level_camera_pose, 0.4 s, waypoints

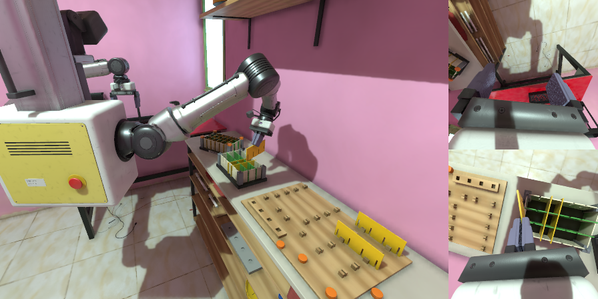R 138 363 866, -39 82 -42, -73 1 68, 2. L -470 220 1011, 0 100 0, -100 0 0, 94. Base. Camera 557, 0 41 91, 100 1 0
R534591467461582458427501568002 L382555503500600500400500500094 B500500500

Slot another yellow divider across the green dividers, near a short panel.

R513594496449582475457500590000 L383555503
